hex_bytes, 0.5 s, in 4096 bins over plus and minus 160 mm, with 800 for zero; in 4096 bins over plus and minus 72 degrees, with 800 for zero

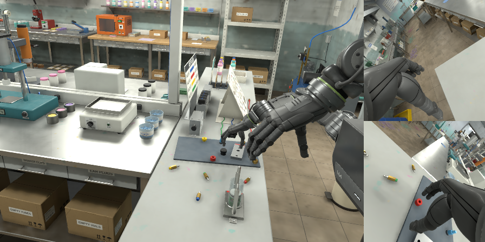R 251 602 1108, -5 100 0, -98 -5 21, 60, tips 13 3 105, 20 75 105, 5 75 105, -8 34 55, -18 33 50. L 191 264 467, 0 100 0, 100 0 -3, 81, tips 13 10 103, 18 -89 104, 3 -90 105, -11 -90 102, -24 -88 86. Base. Camera 719, 2 41 91, 100 -5 0

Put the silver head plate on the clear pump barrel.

3326DCA0683A7FE87E417800800800800800800800800800800800800800800800800800800800800800000800800800800800800800800800800800800800800800800800800
